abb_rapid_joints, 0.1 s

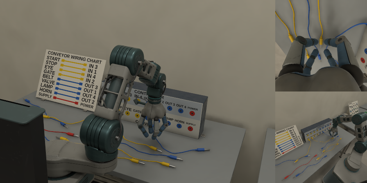R joints 78 -71 27 101 1 52 49, 488 -215 884, 0 -1 -100, 55 -83 1, 34, tips 0 -26 158, 27 0 157, 0 27 158, -26 0 157. Torso joints 565. Base. Camera -749 -604 1625, 86 33 -38, 37 -93 5
MoveAbsJ [78.3,-71.3,26.9,101.3,1.1,51.9,48.6], vmax, fine, tool0;
g_MoveTo 33.9;
Set_thumb [0.0,-26.4,157.9];
Set_index [26.5,0.0,157.5];
Set_middle [0.0,26.5,157.5];
Set_ring [-26.0,0.0,157.2];
Set_torso [564.8];
Set_base [0.0,0.0,0.0];

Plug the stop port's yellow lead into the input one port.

MoveAbsJ [81.5,-72.4,28.5,98.9,0.0,52.8,51.3], vmax, fine, tool0;
g_MoveTo 34.3;
Set_thumb [0.0,-27.0,158.1];
Set_index [26.8,0.0,157.2];
Set_middle [0.0,26.7,157.6];
Set_ring [-25.8,0.0,157.3];
Set_base [0.1,0.0,0.0];
